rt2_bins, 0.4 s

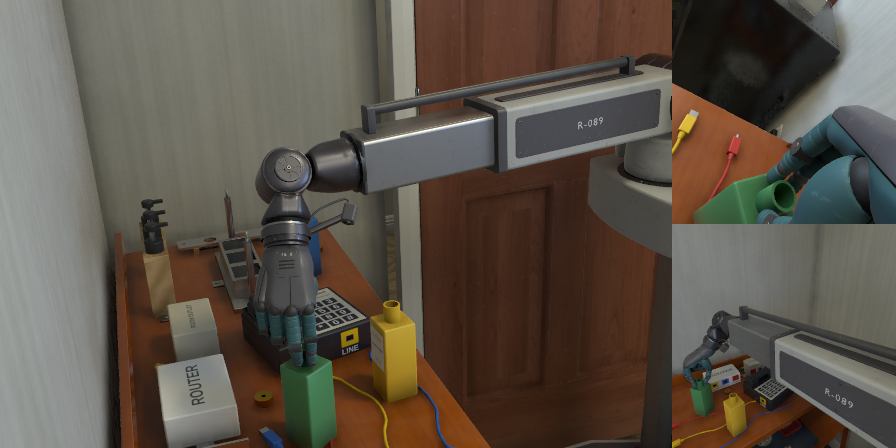R 729 148 140, 0 0 -100, 30 95 0, 19, tips 15 29 122, 24 63 123, 6 62 124, -9 32 78, -18 32 70. Base. Camera 937 1016 666, -27 -89 -37, -95 31 -7

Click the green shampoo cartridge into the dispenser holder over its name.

0 128 128 128 128 128 128 254 129 138 125 127 122 127 128 125 126 128 127 124 129 127 124 128 128 128
